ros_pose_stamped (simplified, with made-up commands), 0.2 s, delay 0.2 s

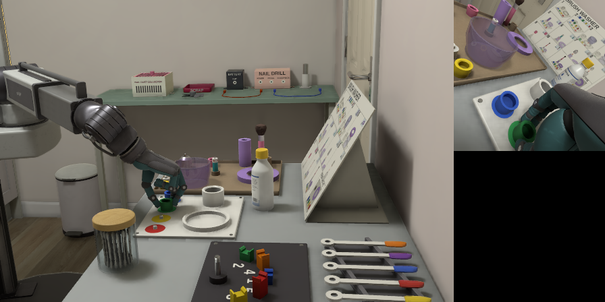R 495 -590 31, 4 -3 -100, 99 16 3, 23, tips 15 28 122, 24 65 123, 6 66 123, -8 28 64, -17 31 56. Base. Camera 495 -1719 466, 13 95 -28, 99 -14 -4
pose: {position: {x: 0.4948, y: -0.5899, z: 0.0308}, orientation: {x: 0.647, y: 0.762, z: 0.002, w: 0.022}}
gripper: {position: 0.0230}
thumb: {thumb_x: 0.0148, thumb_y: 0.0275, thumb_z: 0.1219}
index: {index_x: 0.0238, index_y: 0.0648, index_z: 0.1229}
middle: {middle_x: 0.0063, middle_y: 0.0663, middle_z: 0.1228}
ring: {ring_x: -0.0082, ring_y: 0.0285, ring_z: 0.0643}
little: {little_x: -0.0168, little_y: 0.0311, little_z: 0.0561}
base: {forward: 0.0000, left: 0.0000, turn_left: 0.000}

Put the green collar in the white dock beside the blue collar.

pose: {position: {x: 0.4947, y: -0.5900, z: 0.0328}, orientation: {x: 0.647, y: 0.762, z: 0.002, w: 0.022}}
gripper: {position: 0.0239}
thumb: {thumb_x: 0.0148, thumb_y: 0.0265, thumb_z: 0.1220}
index: {index_x: 0.0242, index_y: 0.0656, index_z: 0.1235}
middle: {middle_x: 0.0063, middle_y: 0.0674, middle_z: 0.1228}
ring: {ring_x: -0.0087, ring_y: 0.0285, ring_z: 0.0638}
little: {little_x: -0.0163, little_y: 0.0311, little_z: 0.0569}
base: {forward: -0.0002, left: 0.0001, turn_left: 0.000}
